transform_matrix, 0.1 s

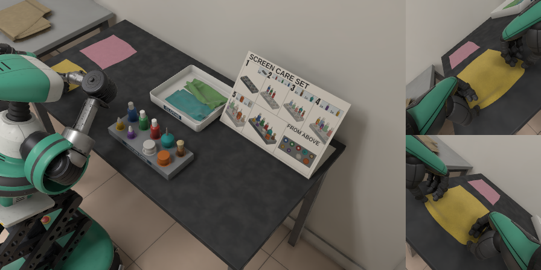R 401 230 14, 4 11 -99, 98 17 6, 12, tips 15 35 123, 21 61 125, 5 63 125, -12 58 121, -28 60 110. L 410 387 15, 2 -11 -99, -97 25 -4, 14, tips 16 -35 122, 21 -61 124, 4 -67 125, -13 -60 122, -28 -63 109. Base. Camera -169 -1016 1124, 52 41 -75, 63 -78 1
right matrix: -0.179 0.983 0.040 0.401 0.979 0.174 0.107 0.230 0.098 0.058 -0.993 0.014; gripper: 0.012; thumb: 0.015 0.035 0.123; index: 0.021 0.061 0.125; middle: 0.005 0.063 0.125; ring: -0.012 0.058 0.121; little: -0.028 0.060 0.110
left matrix: -0.255 -0.967 0.015 0.410 -0.962 0.252 -0.106 0.387 0.098 -0.042 -0.994 0.015; gripper: 0.014; thumb: 0.016 -0.035 0.122; index: 0.021 -0.061 0.124; middle: 0.004 -0.067 0.125; ring: -0.013 -0.060 0.122; little: -0.028 -0.063 0.109
base: 0.000 0.000 0.000

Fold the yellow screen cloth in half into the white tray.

right matrix: -0.179 0.983 0.037 0.401 0.979 0.174 0.105 0.231 0.097 0.055 -0.994 0.013; gripper: 0.008; thumb: 0.015 0.038 0.122; index: 0.021 0.059 0.124; middle: 0.004 0.062 0.125
left matrix: -0.255 -0.967 0.010 0.410 -0.962 0.252 -0.106 0.387 0.100 -0.037 -0.994 0.013; gripper: 0.011; thumb: 0.016 -0.036 0.123; index: 0.021 -0.060 0.125; middle: 0.004 -0.065 0.124; ring: -0.013 -0.059 0.122; little: -0.028 -0.062 0.109
